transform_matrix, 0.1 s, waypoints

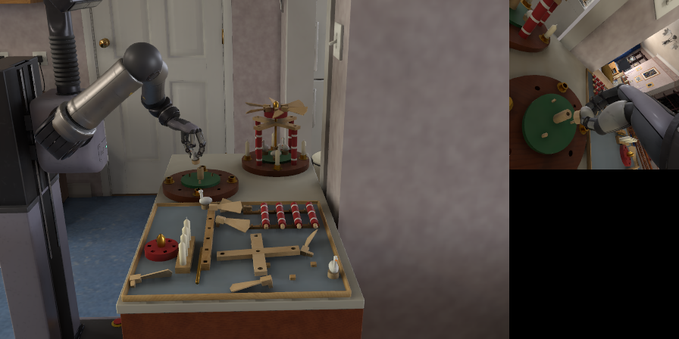R 381 21 113, 16 -17 -97, 87 -44 22, 13, tips 13 27 104, 20 52 105, 5 51 106, -8 35 48. Base. Camera 513 -1405 598, 3 94 -35, 100 -3 -1
matrix: 0.462 0.872 0.161 0.381 0.883 -0.436 -0.174 0.021 -0.081 0.223 -0.971 0.113; gripper: 0.013; thumb: 0.013 0.027 0.104; index: 0.020 0.052 0.105; middle: 0.005 0.051 0.106; ring: -0.008 0.035 0.048
base: 0.000 0.000 0.000

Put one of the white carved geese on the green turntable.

matrix: 0.500 0.856 0.131 0.357 0.839 -0.442 -0.317 0.052 -0.213 0.268 -0.939 0.077; gripper: 0.001; thumb: 0.014 0.045 0.098; index: 0.019 0.045 0.102; middle: 0.005 0.042 0.102
